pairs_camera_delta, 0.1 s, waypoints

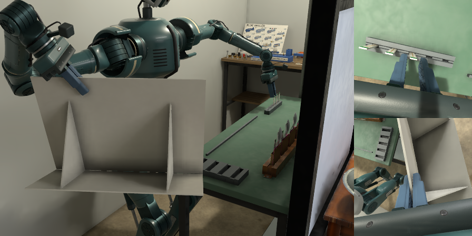R -227 -72 873, 57 69 45, -6 58 -81, 3. L 505 -123 1892, 23 95 20, -55 30 -78, 21. Base. Camera 623, -1 -94 -34

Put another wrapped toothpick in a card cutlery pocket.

R: position x=+0 y=-1 z=+0 rotation rx=+0.2 ry=+0.0 rz=-0.2 grip=-3 | L: position x=+1 y=+12 z=+5 rotation rx=+0.0 ry=+0.0 rz=-0.1 | base forward=+0 left=+0 turn_left=+0.0
